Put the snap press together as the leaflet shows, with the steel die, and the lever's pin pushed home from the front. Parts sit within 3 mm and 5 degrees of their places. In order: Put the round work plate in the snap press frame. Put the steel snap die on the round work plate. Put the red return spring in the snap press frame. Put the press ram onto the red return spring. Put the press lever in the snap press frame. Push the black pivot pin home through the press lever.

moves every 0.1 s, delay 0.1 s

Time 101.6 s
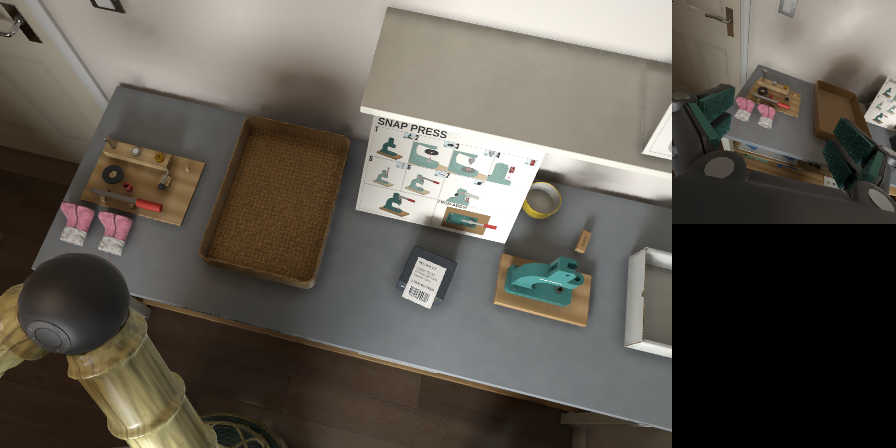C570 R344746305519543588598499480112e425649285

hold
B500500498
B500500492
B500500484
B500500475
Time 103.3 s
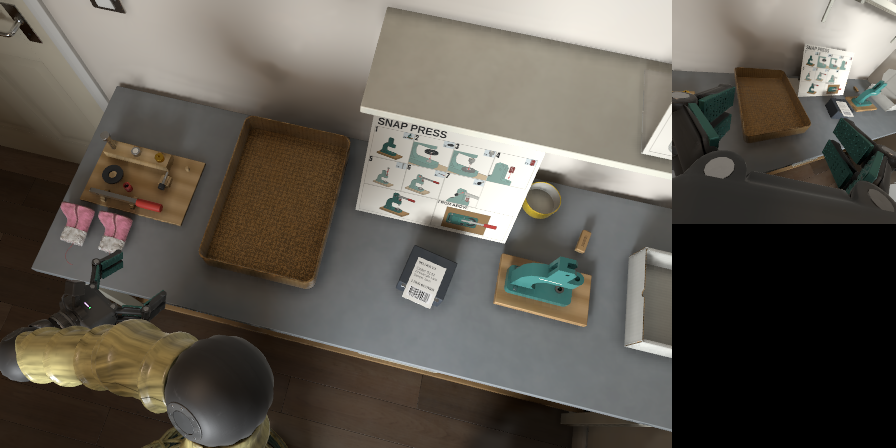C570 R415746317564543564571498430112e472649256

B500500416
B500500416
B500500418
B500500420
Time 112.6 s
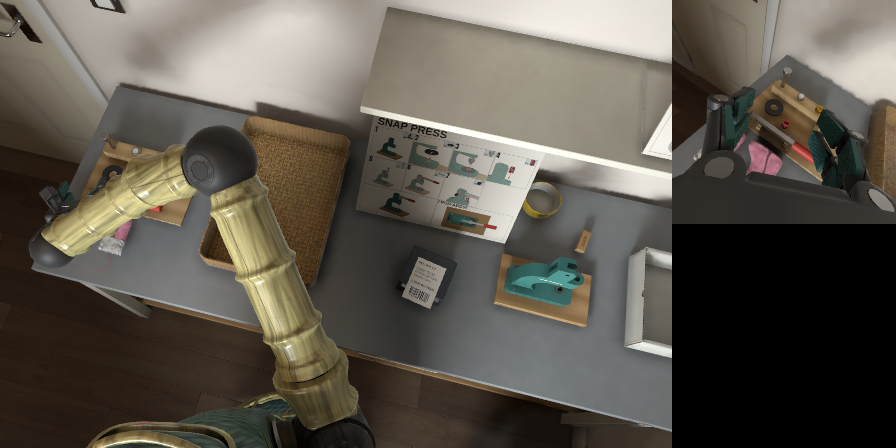C570 R351790388491559581599499512078e456690352

R493523545498500500497
R493524545498500500500
R493526544497500501500e496527511
R494529541497500501500
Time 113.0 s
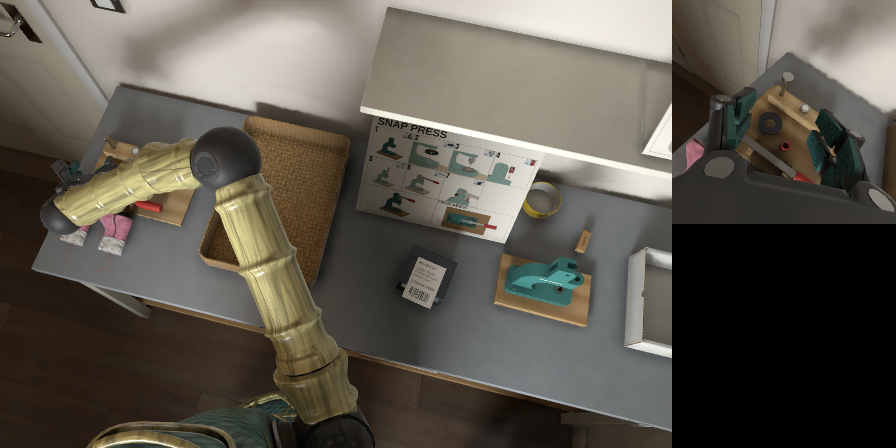C570 R349801408492562578599499511075e454702357

R496530532
R497530521499500500500
R498523510
R498515503
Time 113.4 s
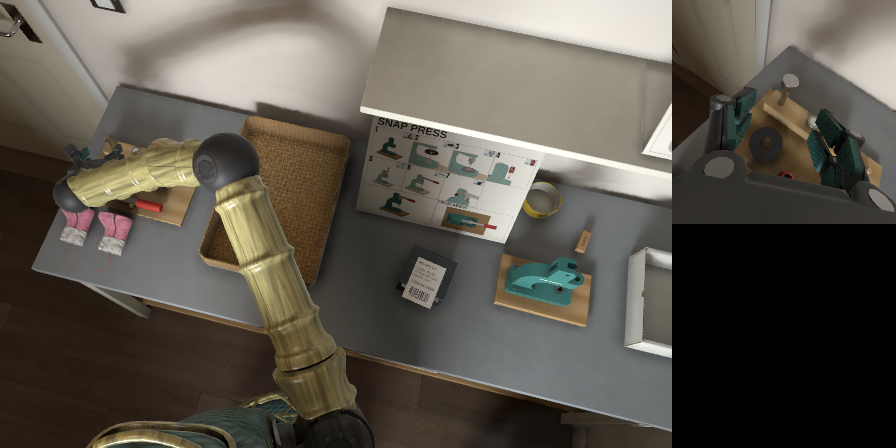C570 R347814420492565576599500511075e452713360

R499506499
R499502499
hold
hold
R498504496
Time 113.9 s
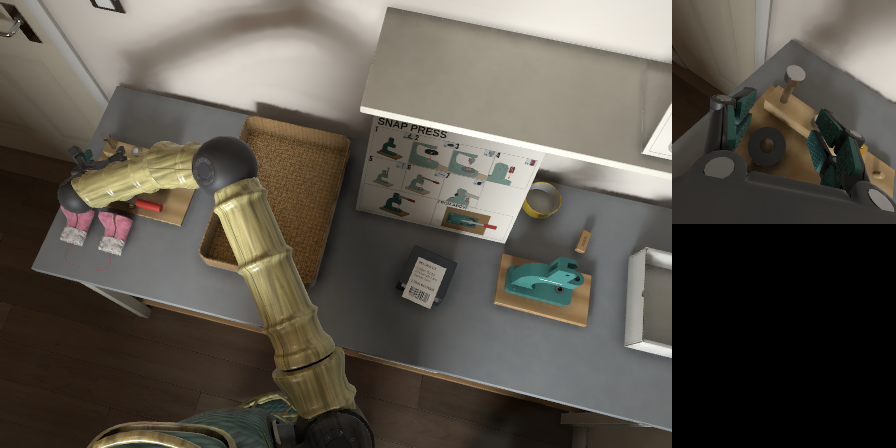C570 R347817421492564576599500511075e451714361

R496509493500499501500
R495517492
R497522494
R498521496
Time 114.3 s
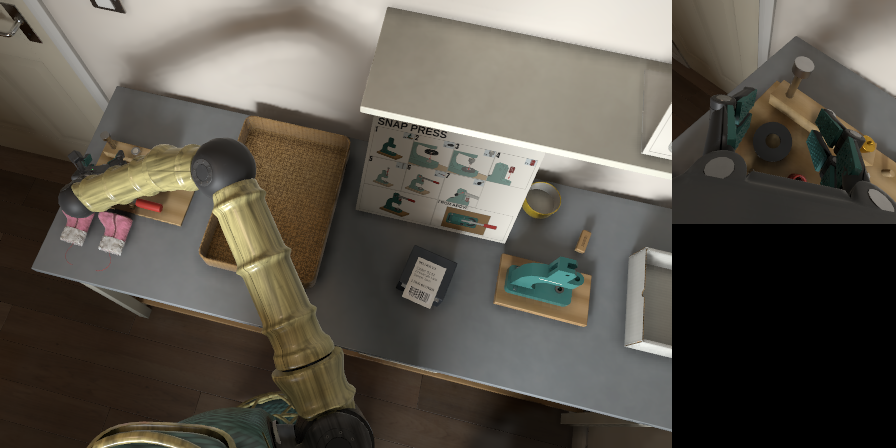C570 R345823418491564576599501512075e449718361

R499514499
R500506500
hold
hold
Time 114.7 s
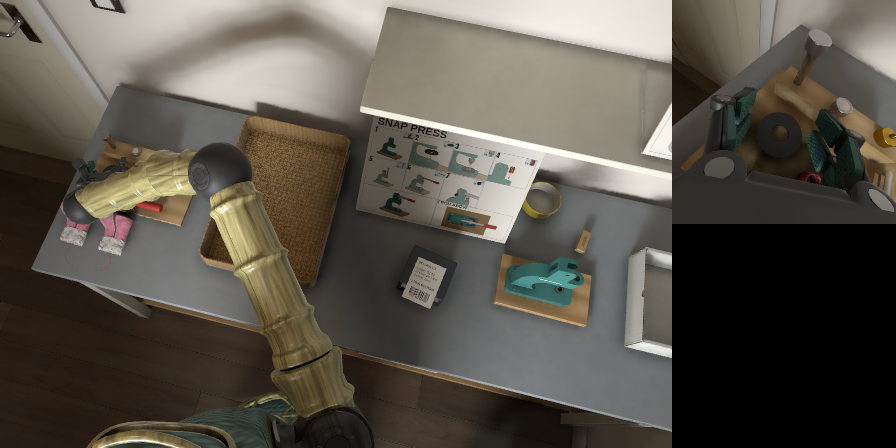C570 R345827418491564576599501512075e448721361

R500500500500500500471
hold
hold
hold
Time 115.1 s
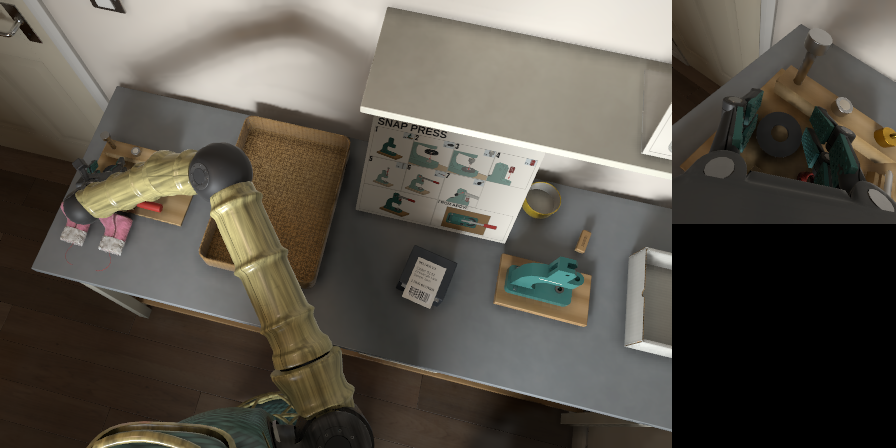C570 R345827418490564576599501512052e448720361

hold
hold
R500494500500500500504
R501488500
R504478500500499500500
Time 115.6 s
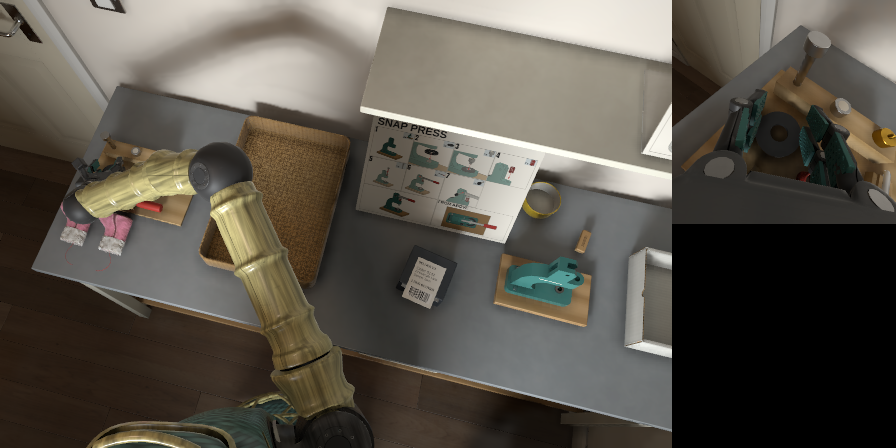C570 R345824418490564576599501512052e449719361

R510472499499498500500
R524471499498495499500
R538475498498492499500
R546480495498491500500
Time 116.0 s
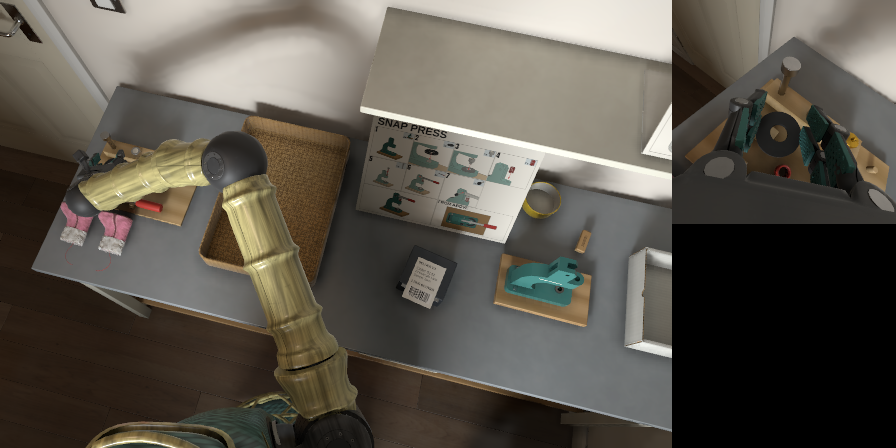C570 R355814417486565574598500519052e462708362

R548483491497490500500
R547484487497490499500e556472501
R547483484498490499500
R547483483498490499500
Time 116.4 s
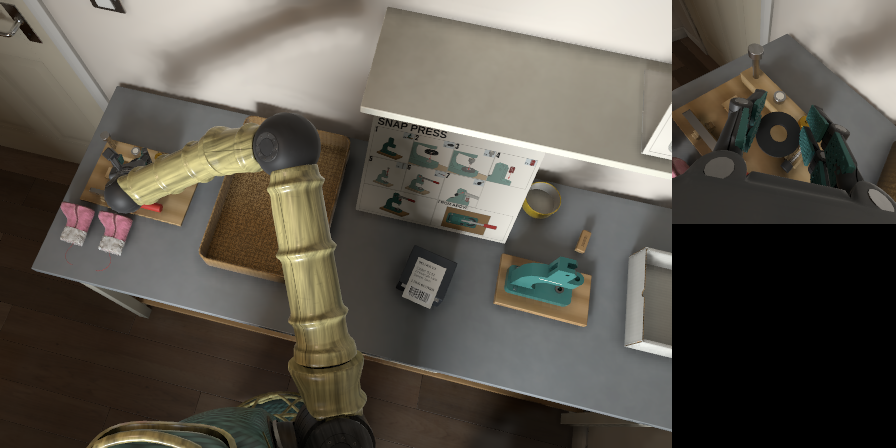C570 R375806411475567570594501534052e486696363

R548484484497490499500
R548485484497490499500
R547486484498490499500
R547486484498490498500
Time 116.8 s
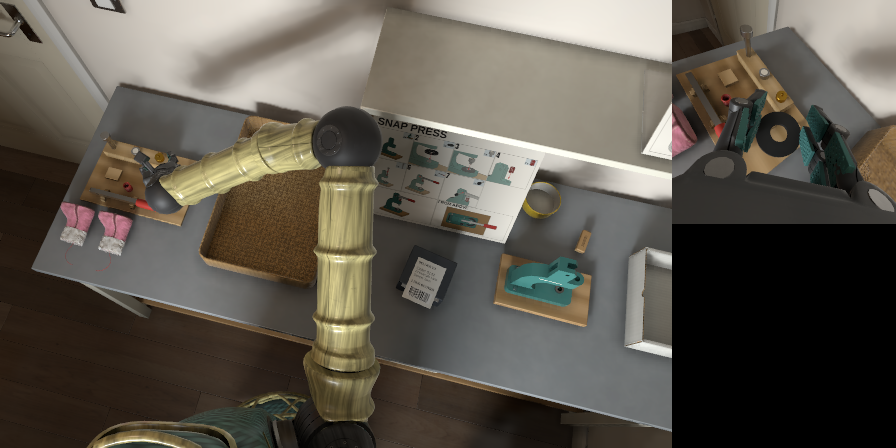C570 R395799404465569563588501547052e512689360

R548486484498490498500
R548485484498490499500
R547485483498489499500
R547485483498489498500
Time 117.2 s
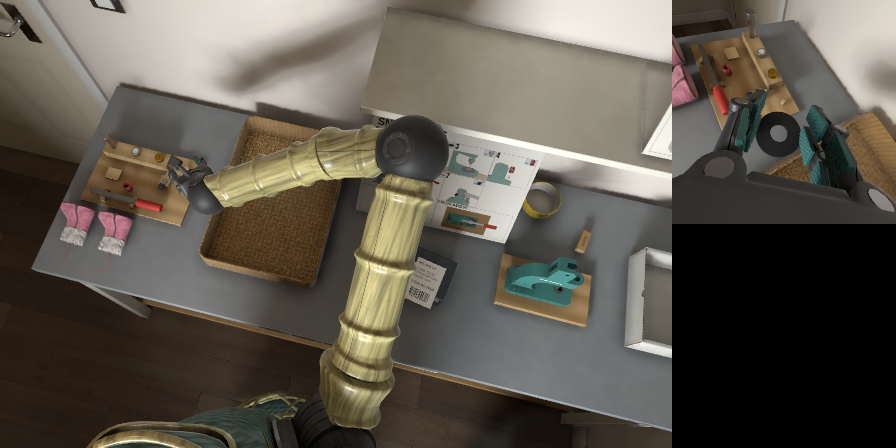C570 R415793397457571556580500560052e538684350

R545486483497490498500
R541487486498491498500
R534489489498493499500
R525493492498495499500
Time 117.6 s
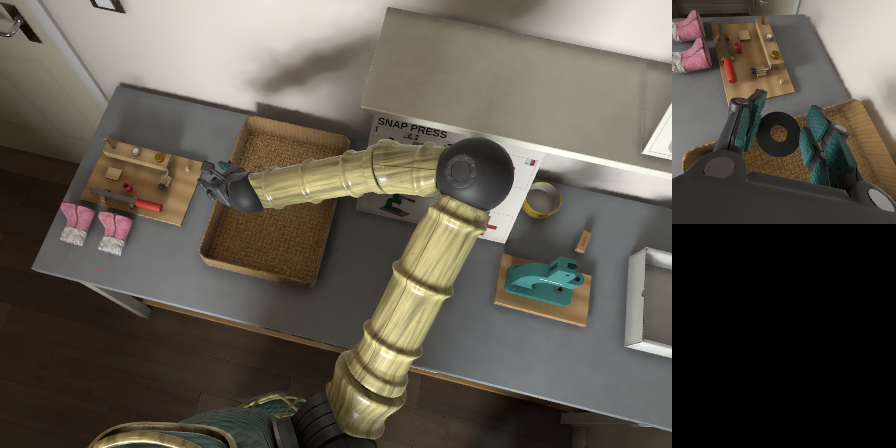C570 R433787391451573548571501570052e557678337

R515496495499497499500e506485484
R506498498e500490492
Re497496498
R500500500500500499500
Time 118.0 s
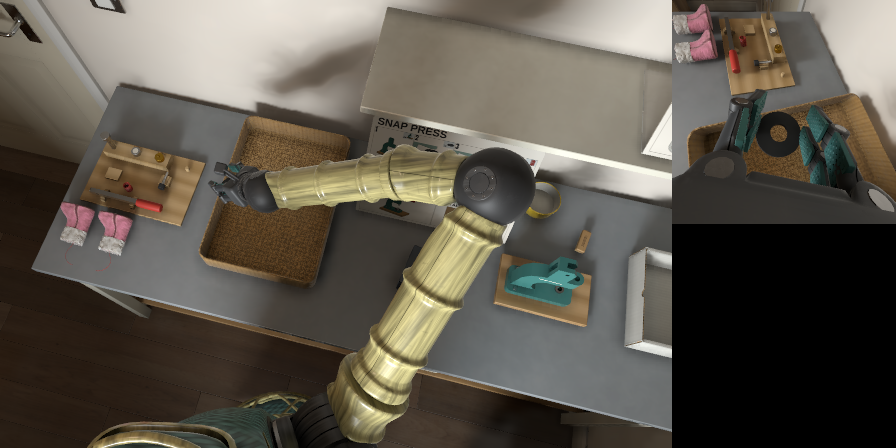C570 R437786389451574546569501572052e559674333

hold
hold
B500500496
B500500487
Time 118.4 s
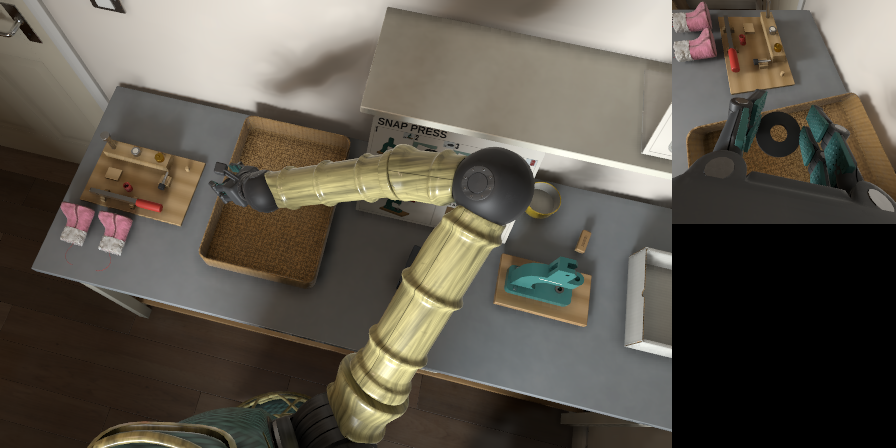C570 R437786389452574546569500572052e559674332

B500500477
R502499500 B500500467
B500500458
B500500450
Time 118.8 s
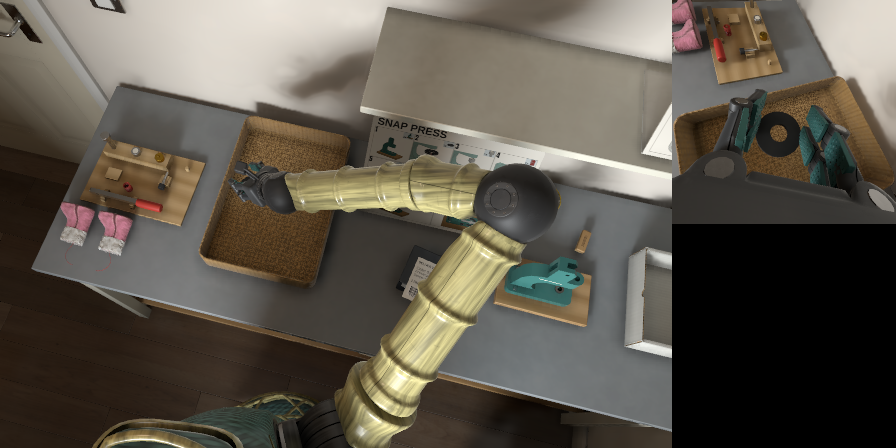C570 R458786390457574551577500564052e570674322

R500500499 B500500442
R501500499 B500500436
R501499499 B500500429
B500500425
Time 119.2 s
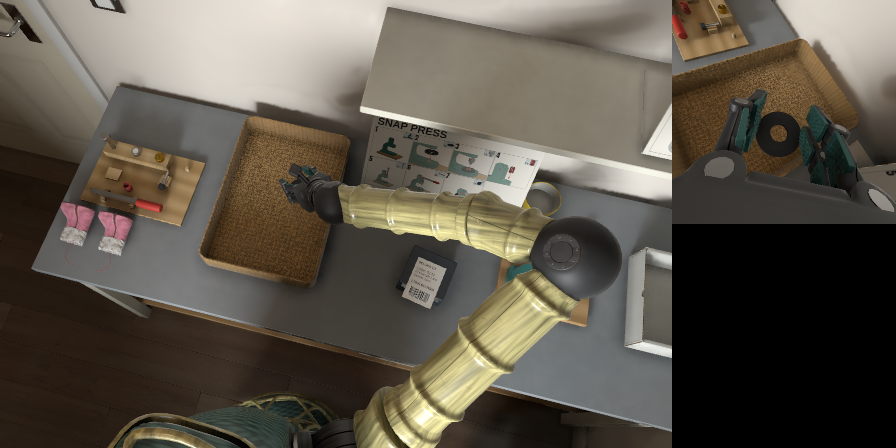C570 R489786387466574558587500550052e589674298

B500500421
B500500419
B500500418
B500500418
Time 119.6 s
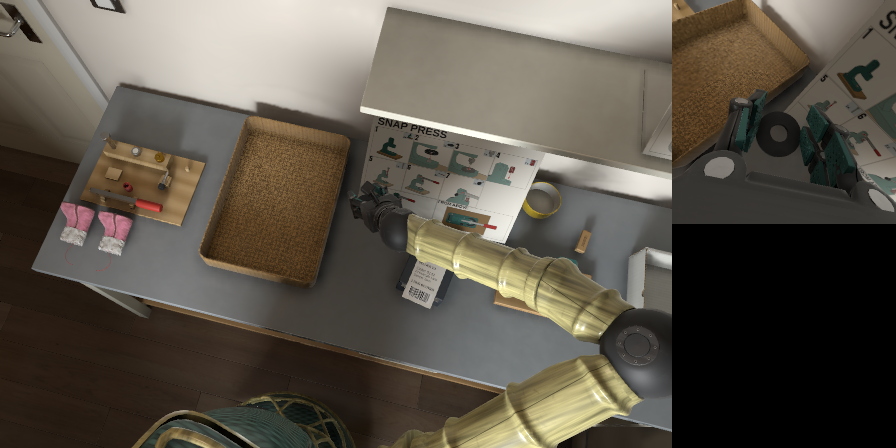C570 R530786374481574564596501528052e606674263

B500500418
B500500421
B500500425
R499500500 B500500430
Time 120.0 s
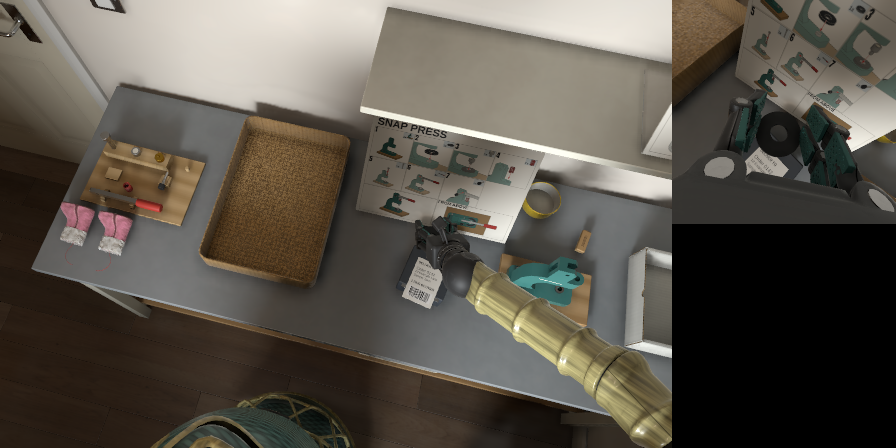C570 R567786351496574567600501505052e615674226

B500500436
B500500444
R499500501 B500500450
B500500458
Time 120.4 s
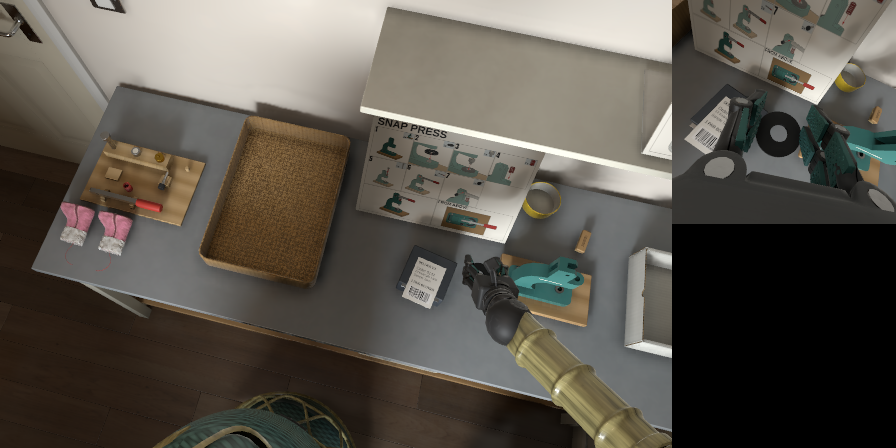C570 R590786330508574567599501487052e615674198

R499500501 B500500468
B500500478
R498500502 B500500488
R498499502
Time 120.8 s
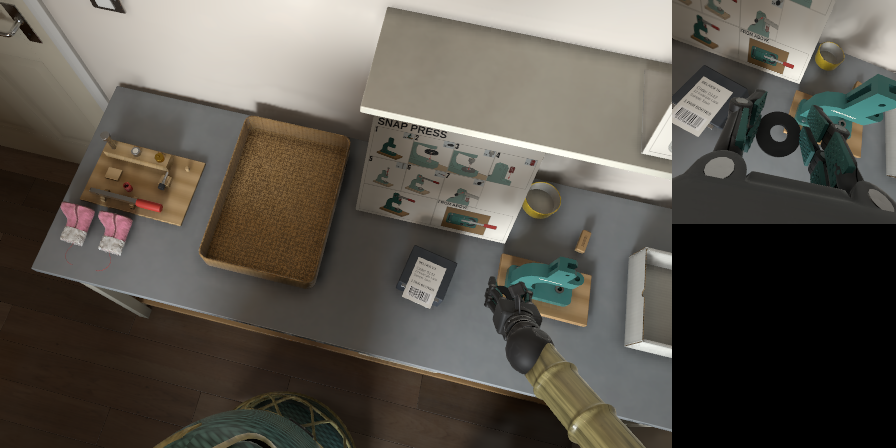C570 R598786320513574566598501480052e614674187

hold
hold
hold
R503501499500498500500
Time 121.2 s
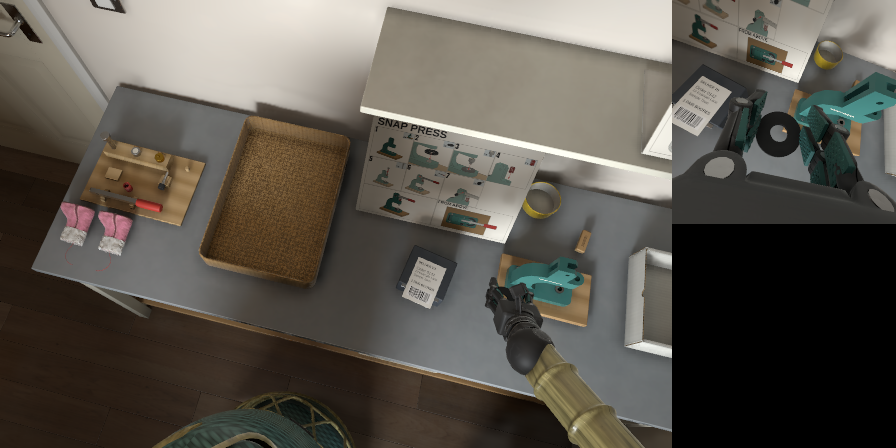C570 R597786320513574566598500480052e614674187

R508502499501496500500
R516504497501493500500
R524506494501489500500
R531507493502485500500
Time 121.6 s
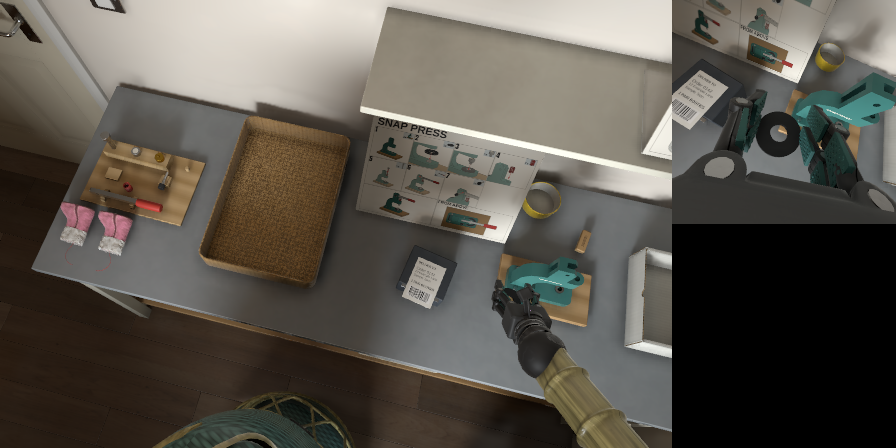C570 R604788319506573568600501491052e612671186

R535507491502484500500
R538507489502483500500
R539507487502483500500
R539509487501483500500
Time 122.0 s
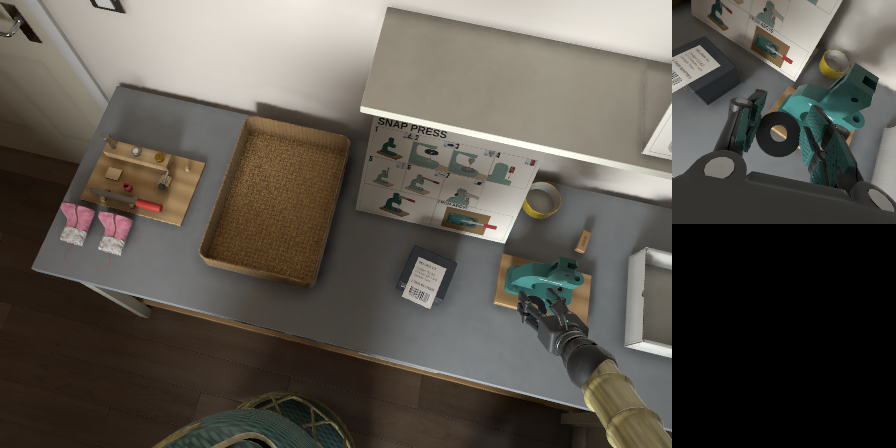C570 R620791314488571569599501517052e602660199

R539511488501482500500
R539511491501482500500
R538510494501482501500
R537511497501482501500
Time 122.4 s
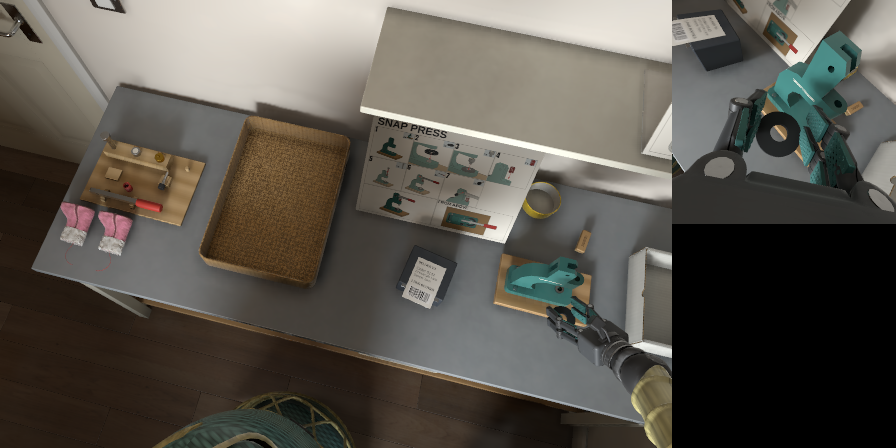C570 R639796309467570564589501546052e606666208

R535513499502482501500
R530514503502483501500
R525514506501483501500
R521513510501483501500
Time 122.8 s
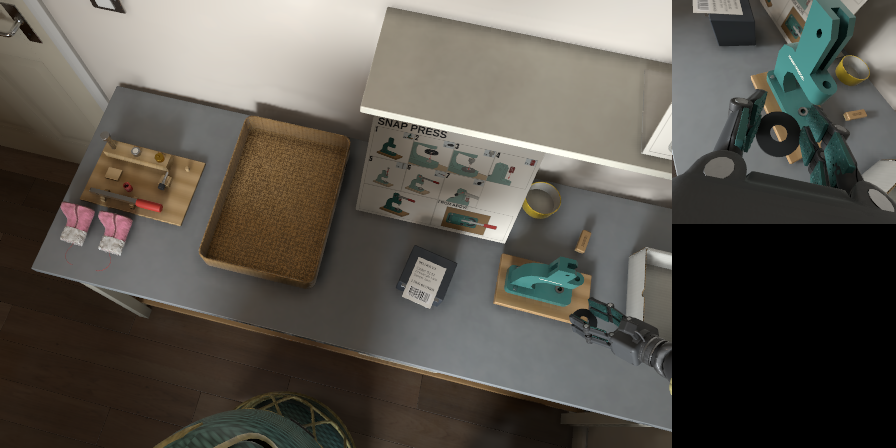C570 R650802310452568555576501565052e615680218

R519514514502482501500
R518515517502482501500
R518515520501483501500
R516515525501483501500
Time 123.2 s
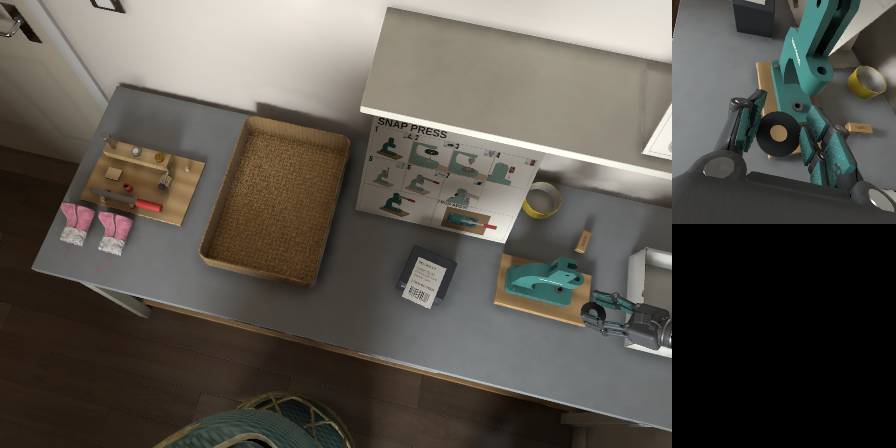C570 R659808317437566542556501583052e621698231

R510515529501483501500
R496514527501487501500
R484512523501491501500
R481507515
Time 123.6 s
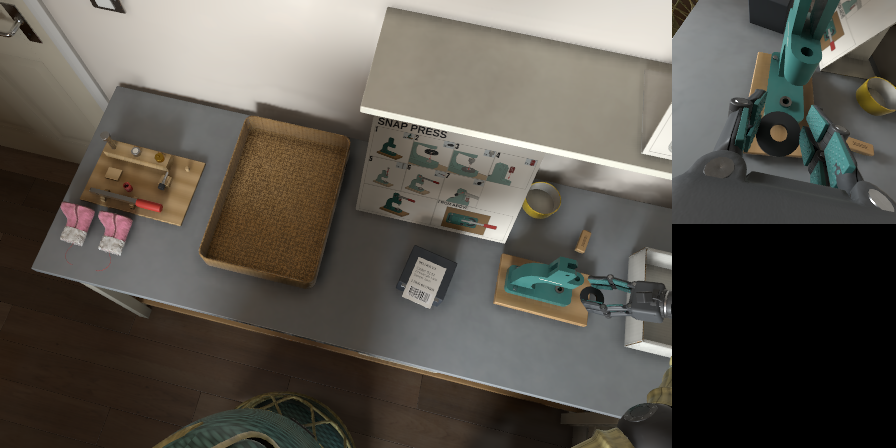C570 R659814328429564528538501592052e621713245

R485503508
R492500504500500500500
R497500501
hold
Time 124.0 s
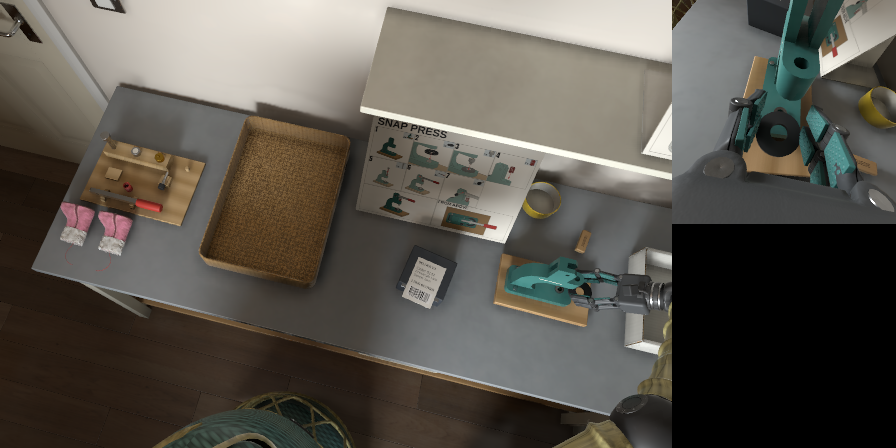C570 R655815330429564528537501593052e620713247

hold
R500499499
hold
R500499499
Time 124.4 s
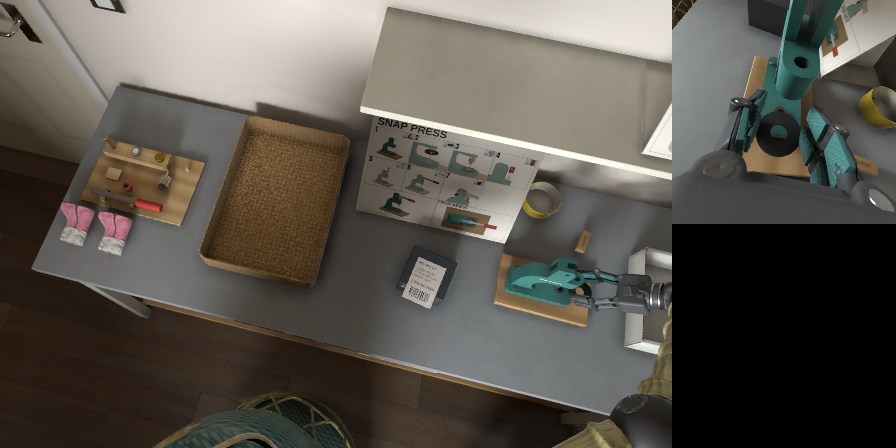C570 R655815330429564528537501593052e620713247

hold
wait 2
R498500501501500501500
R496502501502500503500
R493504502502500506500
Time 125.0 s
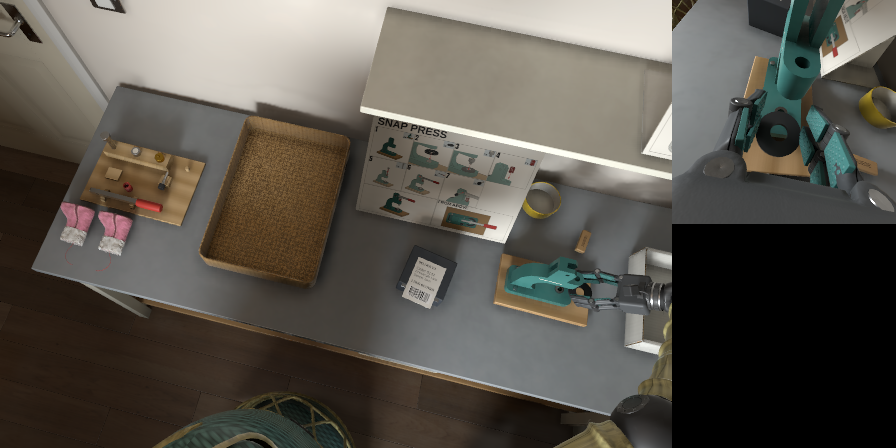C570 R655815330428563528537501593052e621714246

R490506504502500508500
R489507505503500508500
R489507504503500508500
R490506503502500505500
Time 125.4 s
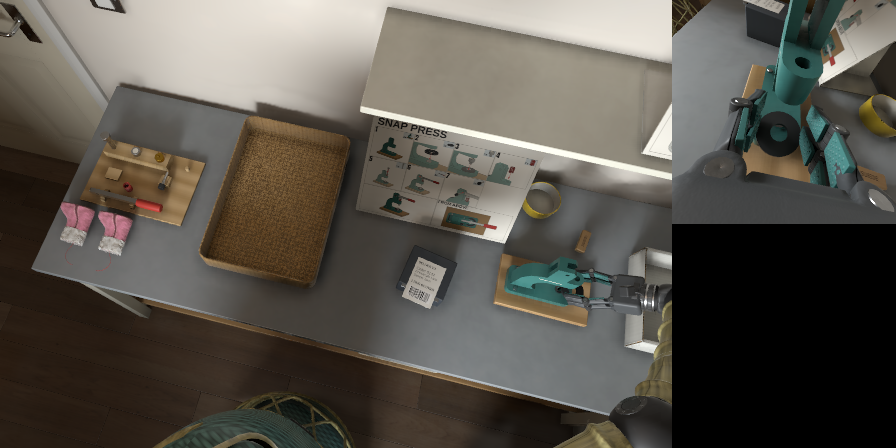C570 R651818332421554530537501593052e623720246

R492506502501500503500
R494503502
R495501501
R495500501
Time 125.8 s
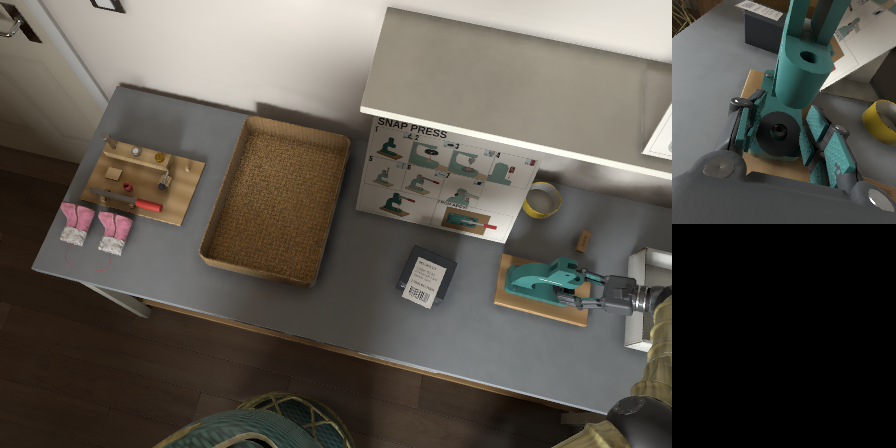C570 R648820333419550531537501593052e623722247

R494500501
R494499502
R495499502500500499500
R496500501499500496500
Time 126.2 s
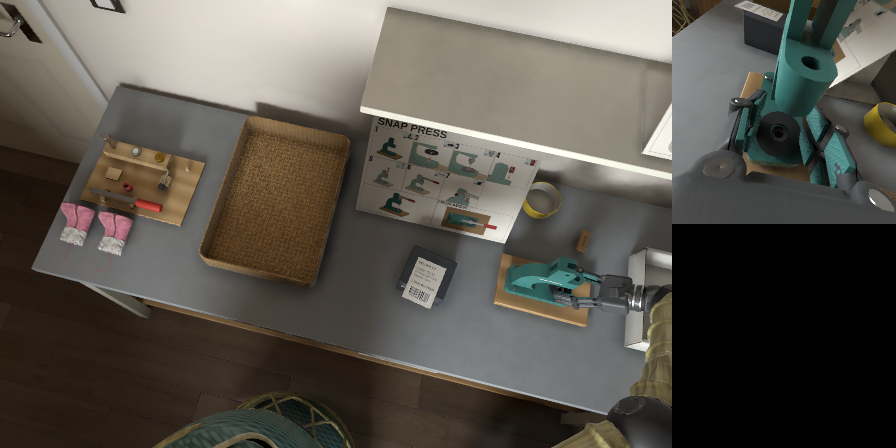C570 R646821333420551531537501593052e623720247

R495501501498500493500
R495502502497499490500
R496502502497499489500
R497501501498500492500
